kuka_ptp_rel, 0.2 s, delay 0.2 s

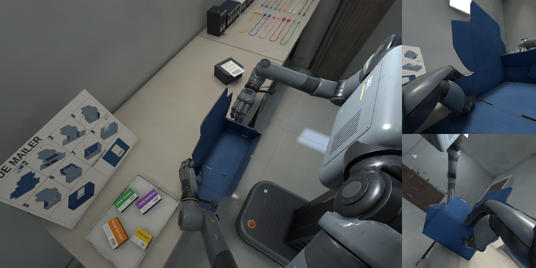R joints -2 27 -4 104 106 -82 -80, 419 -113 876, 0 69 -73, 0 73 69, 29, tips 17 24 124, 26 69 124, 6 70 125, -15 70 121. L joints 14 62 -66 92 25 37 52, 476 155 816, 12 -79 -61, -74 33 -58, 5, tips 20 -39 119, 25 -62 124, 6 -60 124, -14 -66 121. Torso joints 695. Base. Camera 269 418 1565, 31 -45 -84, -85 -52 -4

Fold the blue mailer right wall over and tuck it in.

R: PTP_REL {A1 0.24, A2 -0.51, A3 -0.93, A4 0.41, A5 -0.68, A6 0.61, A7 0.40}
R: GRIP(29.6)
L: PTP_REL {A1 -0.03, A2 0.75, A3 0.32, A4 1.25, A5 -0.32, A6 -2.13, A7 -0.30}
L: GRIP(22.4)
L: SET_thumb({thumb_x -0.7, thumb_y 1.5, thumb_z -0.7})
L: SET_index({index_x 0.0, index_y -2.2, index_z 0.2})
